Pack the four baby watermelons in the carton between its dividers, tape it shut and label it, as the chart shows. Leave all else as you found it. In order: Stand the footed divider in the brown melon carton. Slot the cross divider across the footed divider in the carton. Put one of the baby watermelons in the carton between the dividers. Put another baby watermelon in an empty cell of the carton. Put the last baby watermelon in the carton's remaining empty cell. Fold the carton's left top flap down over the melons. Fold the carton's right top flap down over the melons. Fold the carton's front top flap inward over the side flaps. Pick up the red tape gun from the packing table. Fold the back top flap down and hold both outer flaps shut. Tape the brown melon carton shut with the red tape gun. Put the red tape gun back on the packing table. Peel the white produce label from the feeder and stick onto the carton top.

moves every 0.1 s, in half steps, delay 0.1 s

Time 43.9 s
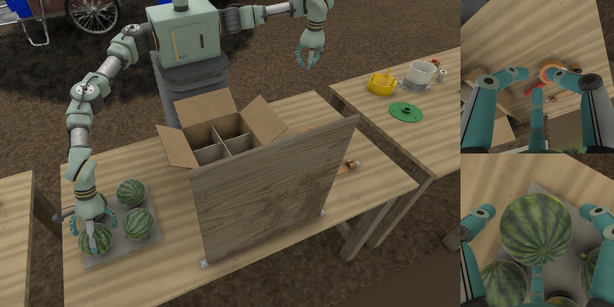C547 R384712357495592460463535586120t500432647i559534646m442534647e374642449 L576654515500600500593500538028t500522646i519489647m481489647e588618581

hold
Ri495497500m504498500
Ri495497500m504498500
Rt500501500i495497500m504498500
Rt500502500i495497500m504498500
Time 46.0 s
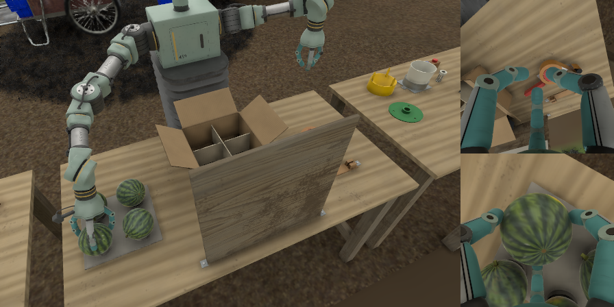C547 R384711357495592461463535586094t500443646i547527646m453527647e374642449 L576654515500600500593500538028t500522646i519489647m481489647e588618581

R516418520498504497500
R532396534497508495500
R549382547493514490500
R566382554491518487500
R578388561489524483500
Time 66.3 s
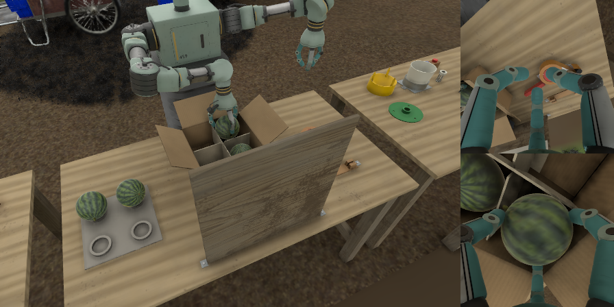C547 R491697475505599489460512591094t500445647i547526647m452529647e427625450 L576654515500600500593500538028t500522646i519489647m481489647e588618581

R515514512i454474483m545473485
R514526510
R507538507
R501544504
R497544502
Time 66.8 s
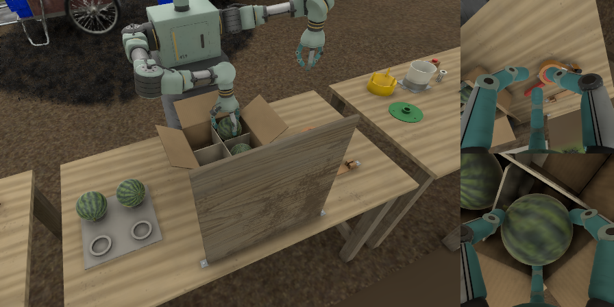C547 R494702476505599489459512591094t500445647i547527647m452528647e430628451 L577654515500600500593500538028t500522646i519489647m481489647e588618581

R497540502
R497532502
R497522502t500528495i464479490m536479491
R497512502t500510499i487492499m513493499
Rt500499500i501500500m499500500
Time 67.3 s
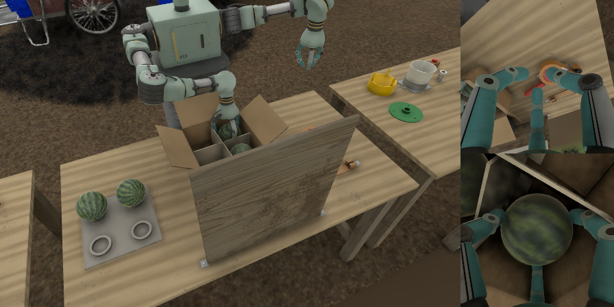C547 R494710476505599489460512591094t500445647i547527647m451528647e430635451 L576654515500600500593500538028t500522646i519489647m481489647e588618581

Rt500498500i502501500m498501500
Rt500498500i501501500m498501500
hold
hold
hold
R498498501t500501500i500501500
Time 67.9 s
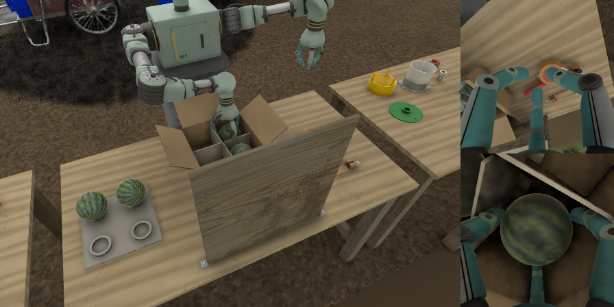C547 R494711476505599489460512591100t500442646i550528647m449529647e430635451 L576654515500600500593500538028t500522646i519489647m481489647e588618581

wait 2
R498484501
R498464501
R497432499
R493404497500502500500
R484392487500506500500t500499500
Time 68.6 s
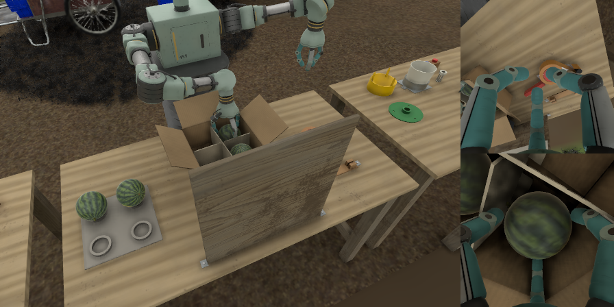C547 R494707476505599489460512591100t500442646i550529647m449530647e430632451 L576654515500600500593500538028t500522646i519489647m481489647e588618581

R470394470501510502500t500495500i504502500m496502500
R449408445504516502500t500489500i509505500m492505500
R431424423505524504500i509505500m493504500
R416438407508528504500t500494500
R408446400508532504500
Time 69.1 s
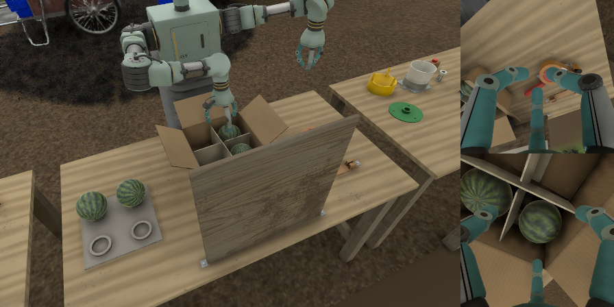C547 R487688469503599490467510594116t500433646i556533647m443533647e420619449 L576654515500600500593500538028t500522646i519489647m481489647e588618581

R405450395508532504500
R402452395508534504500
R401454396507532503500
R397458398508532502500
R392462401507532500500
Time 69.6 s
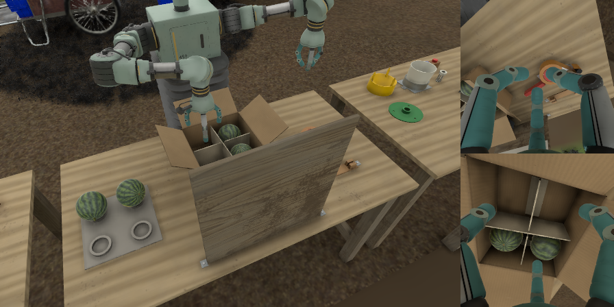C547 R467677446499600496490504599120t500432646i559534647m442534647e395613447 L576654515500600500593500538028t500522646i519489647m481489647e588618581

R386468403509532499500
R382472408508530497500
R377474411509528496500
R375478415508528494500
R374478417508528494500
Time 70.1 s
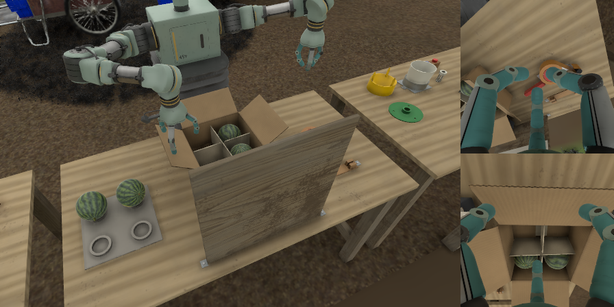C547 R447672428500600502510498600120t500432646i559534647m442534647e380612449 L576654515500600500593500538028t500522646i519489647m481489647e588618581

R374480417507528493500
R374482417506528494500
R373488419506530494500
R375494423504530495500
R375510430501530497500
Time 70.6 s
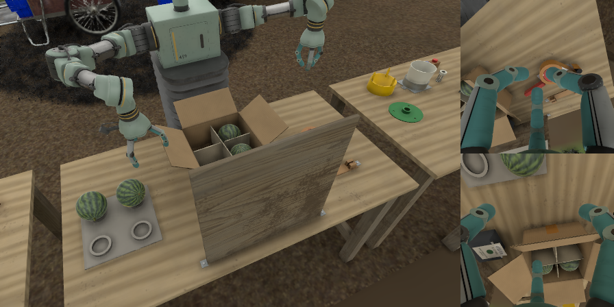C547 R419668410506600507531491595120t500432646i559534647m442534647e363613454 L576654515500600500593500538028t500522646i519489647m481489647e588618581

R377524436498532501500
R378542445495534503500
R380556451494536506500
R379568456491536508500
R381576460492536510500
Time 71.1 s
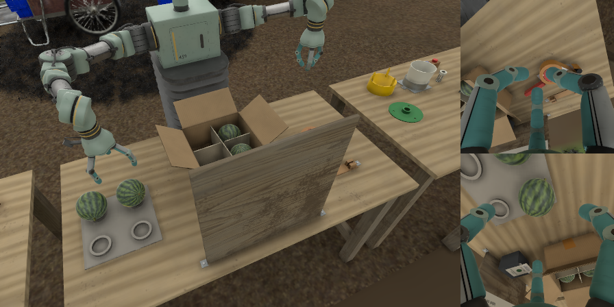C547 R398674398507600505550492586120t500432646i559534647m442534647e357617456 L576654515500600500593500538028t500522646i519489647m481489647e588618581

R385578462491536511500
R392574465493534512500
R412560473494528509500
R434544482496522508500
R462524490
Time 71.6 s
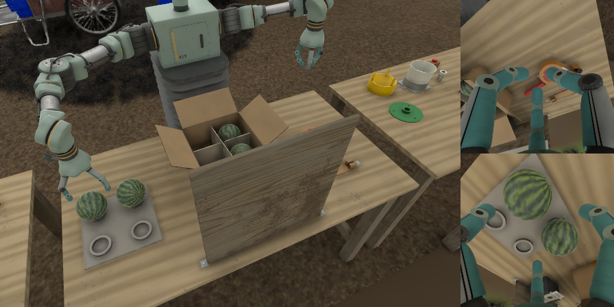C547 R375689390501600500569500572120t500432646i559534647m442534647e352625457 L576654515500600500593500538028t500522646i519489647m481489647e588618581

hold
hold
hold
hold
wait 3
R502496503
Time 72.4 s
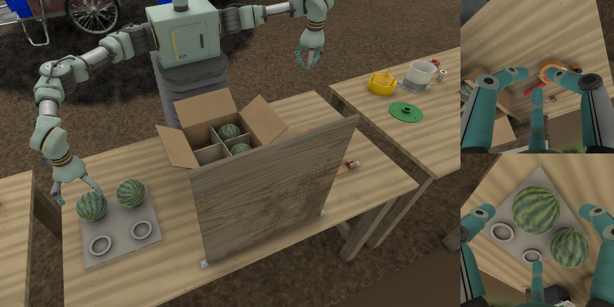C547 R370693388499600499573502568120t500432646i559534647m442534647e352627457 L576654515500600500593500538028t500522646i519489647m481489647e588618581

hold
hold
hold
R499504503
R498512501
R498528501
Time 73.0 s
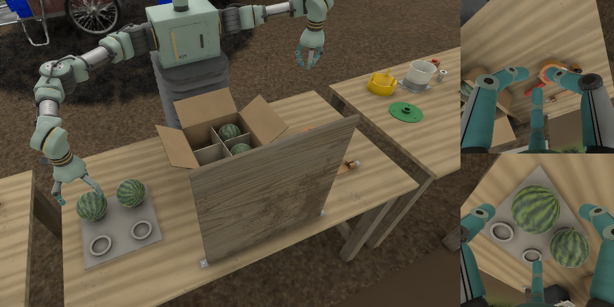C547 R371693388499600499573502568120t500432646i559534647m442534647e352627457 L576654515500600500593500538028t500522646i519489647m481489647e588618581

R500542500500502500500
R500556500
R500562500
R498564501500502500500
R498558501
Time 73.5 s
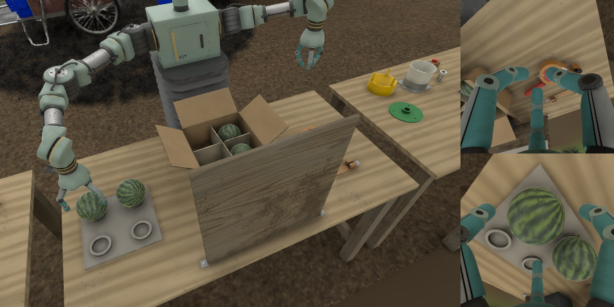C547 R371703388499600499573502568120t500432646i559534647m442534647e354631456 L576654515500600500593500538028t500522646i519489647m481489647e588618581

R498546501497502499500
R500532500
hold
R499506503500502500500
hold
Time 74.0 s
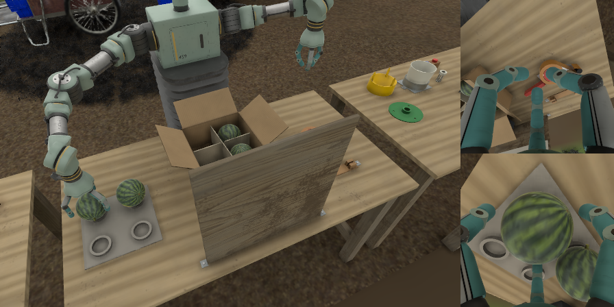C547 R370711387499600498574502567120t500432646i559534647m442534647e355637456 L576654515500600500593500538028t500522646i519489647m481489647e588618581

Rt500506500i497498500m503498500
Rt500507500i496498500m504498500
Ri496498500m504498500
Ri496498500m504498500
Ri496497500m504498500
Ri496497500m504497500
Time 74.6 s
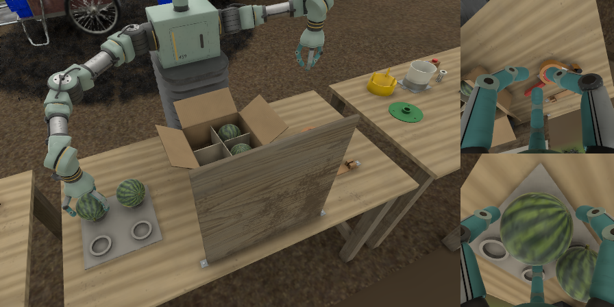C547 R370711388499600498575502567108t500439646i554531647m446531647e355637456 L576654515500600500593500538028t500522646i519489647m481489647e588618581

Rt500502500i496497500m504497500
Rt500503500i496498500m504497500
Rt500504500i496498500m504498500
Rt500504500i495498500m504498500
Rt500505500i492496500m508496500
Rt500520499i474485496m526485496
Rt500534495i458476488m542476487
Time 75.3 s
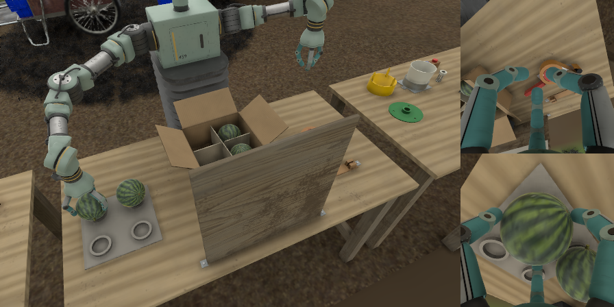C547 R370711388499600498575502567096t500442646i548528646m452527647e355637456 L576654515500600500593500538028t500522646i519489647m481489647e588618581

Rt500538493i453473484m546473483
hold
hold
Rm545474483
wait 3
R501490502
R504478502
R512452504
R522424507
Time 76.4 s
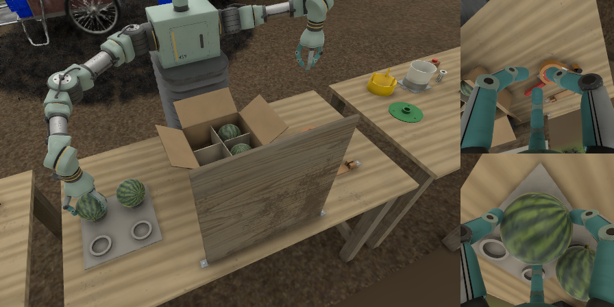C547 R371710387499600499575502567094t500443646i547528647m453527647e355636456 L576654515500600500593500538028t500522646i519489647m481489647e588618581

R535400513
R550386517
R565386521497498499500
R578392527496498498500i455473483
R591402535495496496500
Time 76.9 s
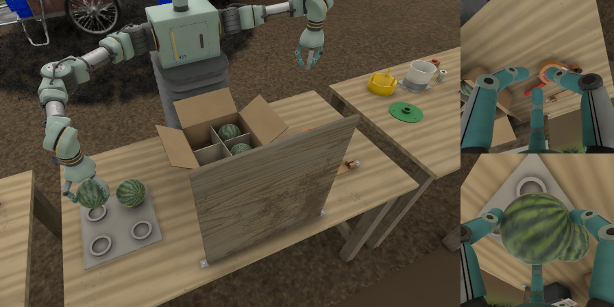C547 R379692390499600498574502567094t500443646i547528647m453527647e354627457 L576653515500600500593500538028t500522646i519489647m481489647e588618581

R598410542494496494500
R606414546493496493500e513458498
R610418549493496493500e519458497
R613418549493496493500
R613420549493494493500
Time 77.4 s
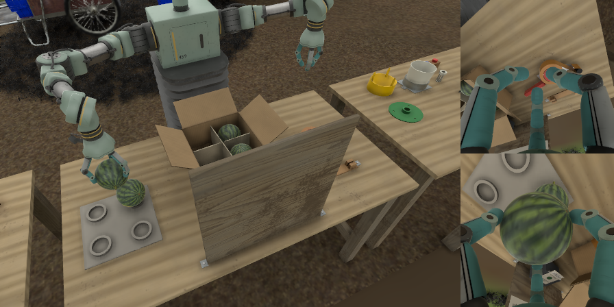C547 R400675397503600493573503569094t500443646i547527646m453527647e354618457 L576653515500600500593500538028t500522646i519489647m481489647e588618581

R611422550493494493500
R611424550494494494500
R614432551494496499500
R617442551498494504500
R620456552501494512500
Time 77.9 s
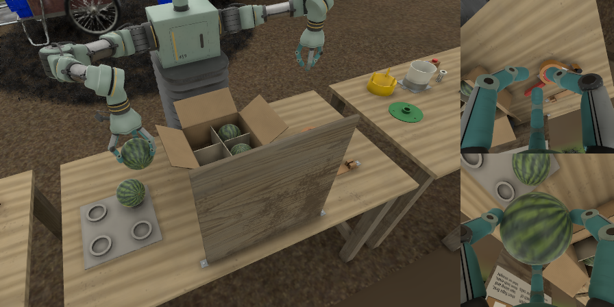C547 R425660407505599488570504571094t500443646i547527646m453527647e364609455 L576654515500600500593500538028t500522646i519489647m481489647e588618581

R621470554504492517500
R622492555509492520500
R622508555511492519500
R620526556514492517500i456472483
R617540556515490512500
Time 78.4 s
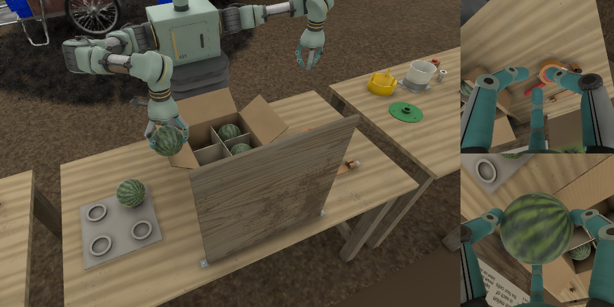C547 R450659418493600494565509575094t500443646i547527646m453527647e389604450 L576654515500600500593500538028t500522646i519489647m481489647e588618581

R612552555518490505500
R608560553518492498500
R601564550518492495500
R593564545519494492500
R575550539514494493500
